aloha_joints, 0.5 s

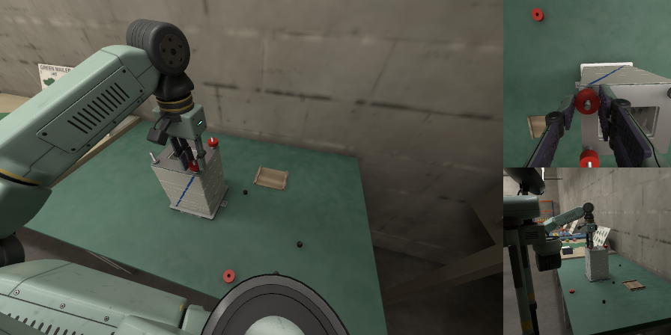R joints -102 105 61 114 63 109 161, 510 254 255, 0 0 -100, 4 100 0, 30. Torso joints 599. Base. Camera 233 23 571, 67 20 -71, 28 -96 0
[-1.774, 1.828, 1.058, 1.987, 1.106, 1.910, 2.815, 0.25, 0.599, 0.000, 0.000, 0.000]

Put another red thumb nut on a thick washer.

[-1.773, 1.825, 1.060, 1.989, 1.110, 1.909, 2.817, 0.37, 0.599, 0.000, 0.000, 0.000]
